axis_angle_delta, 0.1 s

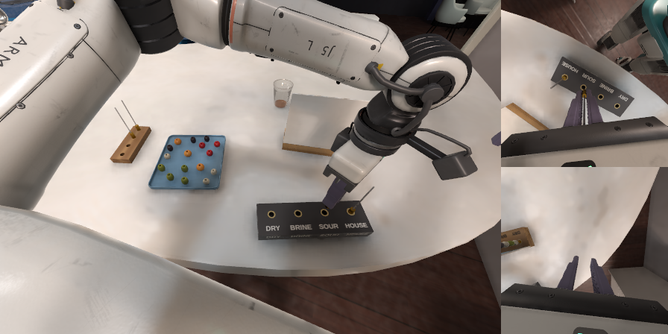R 599 -396 177, 0 0 -100, -24 -97 0, 30. L 387 -71 97, -1 0 -100, -87 50 1, 11. Base. Head 20 51. Camera 142 26 444, 60 22 -77, 34 -94 0

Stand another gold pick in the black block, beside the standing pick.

right position: 0.0 0.0 0.0
left position: 0.0 -0.4 -0.9; rotation: -0.67 -0.74 -0.06 0.5; gripper: 0.0
base: 0.0 0.0 0.0
